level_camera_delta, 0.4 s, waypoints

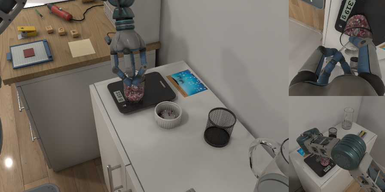R -35 571 689, 12 86 -50, 99 -12 3, 0, tips 0 -9 156, 62 0 162, 0 10 157, 8 0 142. Camera 709, 1 68 73, 100 -1 0

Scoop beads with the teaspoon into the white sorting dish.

R501512506516500497501t500506497i500500500m500496498r494500505
